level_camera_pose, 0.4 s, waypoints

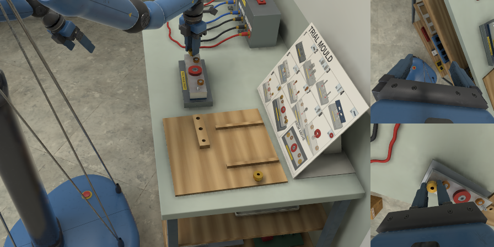R 26 878 1309, 0 100 0, 69 0 -72, 26. L -376 845 1275, 42 87 26, 83 -24 -51, 94. Base. Camera 968, 0 69 72, 100 0 0
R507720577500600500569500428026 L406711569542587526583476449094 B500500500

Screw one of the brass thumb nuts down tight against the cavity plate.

R506718577500600500569500428000
